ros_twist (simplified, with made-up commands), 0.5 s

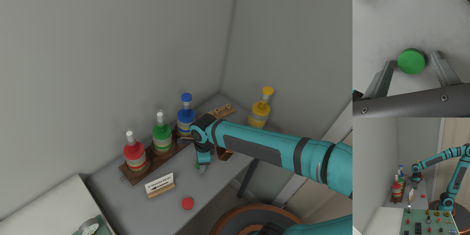R 447 -26 799, 0 0 -100, 71 -71 0, 63. Camera 194 389 1595, 46 -50 -73, -75 -67 -2

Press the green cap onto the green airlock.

twist: {linear: {x: 0.000, y: 0.000, z: -0.002}, angular: {x: 0.00, y: 0.00, z: 0.00}}
gripper: {position: 0.023}
